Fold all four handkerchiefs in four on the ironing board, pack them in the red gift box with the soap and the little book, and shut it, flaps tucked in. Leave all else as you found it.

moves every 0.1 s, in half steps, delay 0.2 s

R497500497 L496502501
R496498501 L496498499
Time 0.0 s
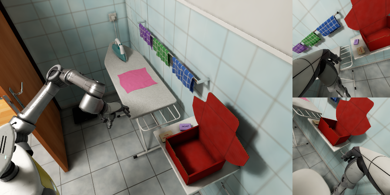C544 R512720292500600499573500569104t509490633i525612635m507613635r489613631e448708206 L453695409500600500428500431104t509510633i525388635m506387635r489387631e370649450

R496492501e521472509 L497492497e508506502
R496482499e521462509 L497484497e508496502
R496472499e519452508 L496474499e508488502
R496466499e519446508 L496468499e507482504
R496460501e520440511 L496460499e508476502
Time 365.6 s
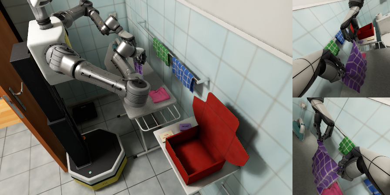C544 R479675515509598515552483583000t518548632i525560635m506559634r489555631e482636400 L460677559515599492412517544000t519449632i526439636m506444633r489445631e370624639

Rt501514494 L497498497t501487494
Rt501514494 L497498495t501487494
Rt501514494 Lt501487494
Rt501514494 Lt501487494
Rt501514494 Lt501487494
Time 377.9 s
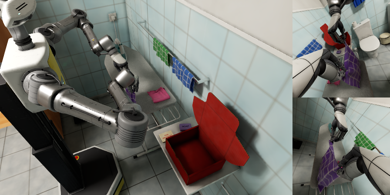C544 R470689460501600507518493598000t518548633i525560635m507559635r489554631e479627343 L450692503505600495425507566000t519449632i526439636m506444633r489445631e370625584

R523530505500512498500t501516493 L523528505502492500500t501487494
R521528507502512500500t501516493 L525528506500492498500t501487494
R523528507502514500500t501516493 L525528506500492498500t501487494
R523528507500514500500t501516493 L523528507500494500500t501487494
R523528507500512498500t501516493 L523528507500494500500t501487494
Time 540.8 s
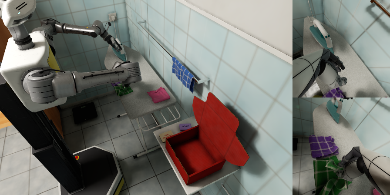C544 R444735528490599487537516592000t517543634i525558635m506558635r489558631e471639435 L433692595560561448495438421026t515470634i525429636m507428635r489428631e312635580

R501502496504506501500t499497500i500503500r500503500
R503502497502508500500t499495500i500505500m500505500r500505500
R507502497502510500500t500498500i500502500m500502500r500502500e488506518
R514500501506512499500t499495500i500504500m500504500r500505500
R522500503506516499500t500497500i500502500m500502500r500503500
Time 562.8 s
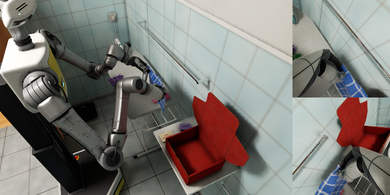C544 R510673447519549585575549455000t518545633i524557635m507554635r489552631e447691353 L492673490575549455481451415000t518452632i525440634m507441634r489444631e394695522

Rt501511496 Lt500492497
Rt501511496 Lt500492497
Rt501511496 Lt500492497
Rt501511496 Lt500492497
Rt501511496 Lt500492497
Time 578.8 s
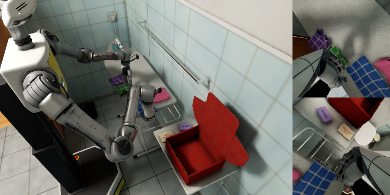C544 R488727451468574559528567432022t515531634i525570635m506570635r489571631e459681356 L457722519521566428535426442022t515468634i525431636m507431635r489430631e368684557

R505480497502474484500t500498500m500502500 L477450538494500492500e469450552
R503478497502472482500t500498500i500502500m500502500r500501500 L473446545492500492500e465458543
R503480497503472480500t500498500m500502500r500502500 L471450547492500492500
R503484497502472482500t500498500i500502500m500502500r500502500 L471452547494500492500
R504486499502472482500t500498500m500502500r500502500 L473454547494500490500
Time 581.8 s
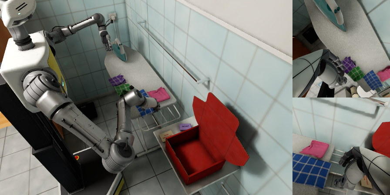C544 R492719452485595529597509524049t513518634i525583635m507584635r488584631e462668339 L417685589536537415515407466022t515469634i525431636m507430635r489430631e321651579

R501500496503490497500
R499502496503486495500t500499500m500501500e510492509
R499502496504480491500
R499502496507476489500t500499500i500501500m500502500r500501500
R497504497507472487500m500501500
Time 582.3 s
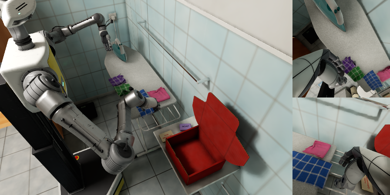C544 R492719452486595529594504534051t513517634i525584635m507584635r488585631e462665337 L417685589536538415515407466022t515469634i525431636m507430635r489430631e322651579

R497504497507470487500t500498500i500502500m500501500r500502500
R499506498507468487500
R499506498507468487500m500501500
R499508498507470487500m500501500
R496508499507470487500t500499500i500501500m500502500r500501500
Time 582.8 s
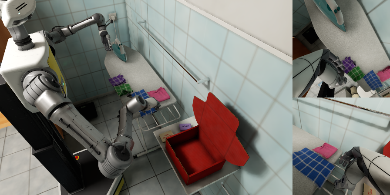C544 R492720452489595530579490561054t513515634i525586635m507586635r488587631e461663332 L417685589536537415515407466022t515469634i525431636m507430635r489430631e322651579

R498508500507470487500
R498508500507470487500t500498500i500502500r500502500
R498512500507470487500
R498512501507468487500m500501500
R498512501507468487500t500499500
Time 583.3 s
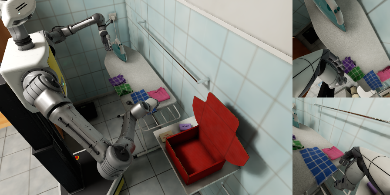C544 R492722453491594533560479577058t513514634i525588635m507588635r488589631e461660330 L417685589536537415515407466022t515469634i525431636m507430635r489430631e322651579

R498512501507470487500t500499500i500501500m500502500r500501500
R498514501507470489500t500499500
R496516501507470489500t500499500i500502500r500502500
R498514501507468487500t500499500
R498516501507468487500t500498500m500501500
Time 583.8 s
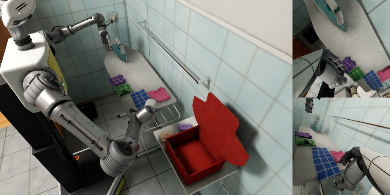C544 R491726455493593536529467590061t512513634i525590635m507590635r488590631e466655333 L417685589536538415515407466022t515469634i525431636m507430635r489430631e322651579

R497518503509472488500
R495522505511476488500
R494534509519482488500
R493548513527486490500
R492558517529490490500
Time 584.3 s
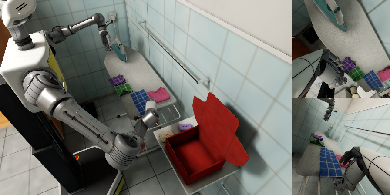C544 R491732457494589546504454589063t512511634i525590635m507591635r488591631e468656337 L417685589536538415515407466022t515469634i525431636m507430635r489430631e321651579

R493558521527494490500
R495552523520496492500
R495540523514498495500
R495524519
R495516511
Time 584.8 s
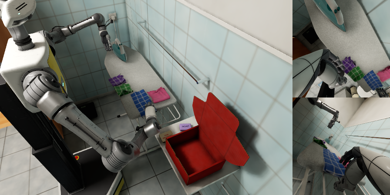C544 R490743464497579561496439579063t512511634i525590635m507591635r488591631e460675345 L417685589536538415515407466022t515469634i525431636m507430635r489430631e321651579

R497508503500500500500
hold
hold
hold
R496500499
R495500503
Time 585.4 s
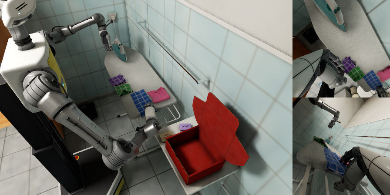C544 R489746466497579562496438579063t512511634i525590635m507591635r488591631e459677348 L417685589536538415515407466022t515469634i525431636m507430635r489430631e322651579

R496500507
R497500512
R495500513
R495498513t500501500
R496496509
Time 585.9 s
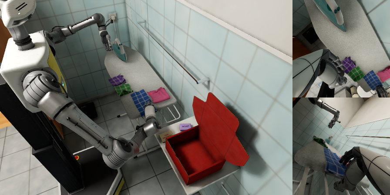C544 R488745469497579562496438579063t512511634i525590635m507591635r488591631e459678349 L417685589536538415515407466022t515469634i525431636m507430635r489430631e322651579

R497492503t500502500i500499500m500498500r500498500
R499486498t500504500i500497500m500499500
R499478496t500501500i500498500
R499480496498498500500r500497500
R499486496496496499500t500504500i500497500m500498500r500494500
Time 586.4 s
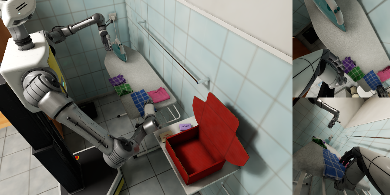C544 R488742470497579561496438579059t513514634i525588635m507589635r488589631e460677349 L417685589536537415515407466022t515469634i525431636m507430635r489430631e322651579

R499490498496496501500t500501500i500499500m500499500r500499500
R497492497496496501500t501504500i500496500m500496500r500498500
R499492498498496500500t501504500i500495500m500495500r500496500
R497494497498494500500m500495500
R497494497496494499500t501504500i500496500m500495500r500495500
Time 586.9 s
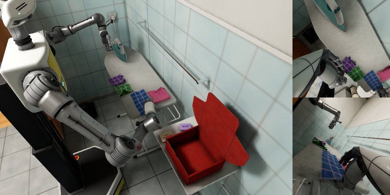C544 R488739470495581558493441581049t513518634i525583635m507585635r488583631e464672349 L417685589536537415515407466022t515469634i525431636m507430635r489430631e322651579

R498492500496496499500t501504500i500496500m500495500r500495500
R496494499498496501500i500496500m500495500r500495500
R496494499498494501500t501503500i500496500m500495500r500495500
R498496500496494499500t501504500i500496500m500495500r500496500
R499496498496496499500i500496500m500495500r500496500
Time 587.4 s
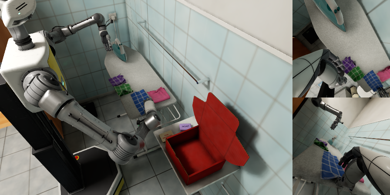C544 R488738470492583556489444582038t514523634i525577635m507577635r488576631e467668350 L417685589536537415515407466022t515469634i525431636m507430635r489430631e321651579

R499496498496496499500t501504500i500496500m500495500r500496500
R497498497496496499500t501504500i500497500m500495500r500496500
R497496497496496499500i500496500m500495500r500496500
R499496498496496499500t501505500m500495500r500496500
R499498498496496501500i500496500m500496500r500496500
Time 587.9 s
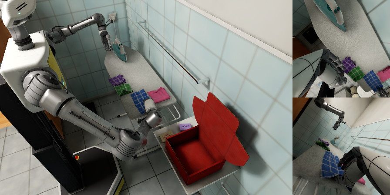C544 R487737470491585552485447584024t515529634i525570635m507568635r488569631e470664351 L417685589536538415515407466022t515469634i525431636m507430635r489430631e321651579

R498498500496494499500t501505500i500496500m500496500r500496500
Ri500496500m500496500r500496500
R499500496498496500500t501503500i500496500m500495500r500496500
Rt501503500i500496500r500497500
R499500494496498499500t501504500i500496500m500496500r500496500
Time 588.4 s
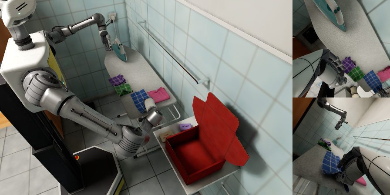C544 R488737470490586549482450585012t516535634i525564635m507561635r488562632e473661353 L417685589536537415515407466022t515469634i525431636m507430635r489430631e321651579

R499500496496498499500i500496500m500495500r500494500
R499498496498498500500t501504500i500496500m500495500r500494500
Ri500496500m500495500r500494500
Rt501504500i500496500m500495500r500495500
Ri500495500
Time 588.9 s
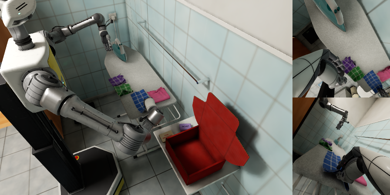C544 R488736470489587547480452585000t517540634i525558635m507554636r488554632e474659354 L417685589536537415515407466022t515469634i525431636m507430635r489430631e321651579

Rt501505500i500495500m500497499
Rt501506500i500494499
Rt501507500
Rt501507497i498495498m499496498
Rt502514495i497492497m499494497
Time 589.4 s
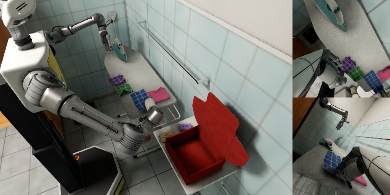C544 R488736470489587547480452585000t517541636i526554636m507554637r488552632e474659354 L417685589536538415515407466022t515469634i525431636m507430635r489430631e321651579

Rt502518494i497490496m499493497
Rt502518494
Rt502518494
Rt502517494
Rt502517494
R499498494500498500500t502517494
R502494492t502517494
R503488486500496500500t502517494
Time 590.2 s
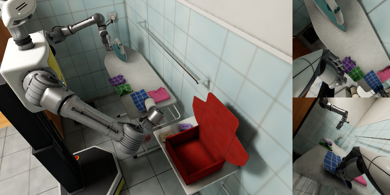C544 R488736470489588547480452585000t517541635i526554636m506553636r488552632e474659354 L417685589536537415515407466022t515469634i525431636m507430635r489430631e321651579

R504482482500494500500t502517494
R507478479500494500500t502517494
R507478479500494500500t502517494
R507478479500492500500t502517494
R506476481500492500500t502517494
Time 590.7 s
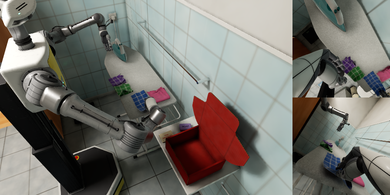C544 R490731465487588546475452584000t517541635i526554636m506553636r488552632e476653352 L417685589536537415515407466022t515469634i525431636m507430635r489430631e321651579

R505476481498494500500t502517494
R505476481496496499500t502517494
R507476479494496499500t502517494
R506476481494496499500t502517494
R506476481494496499500t502517494
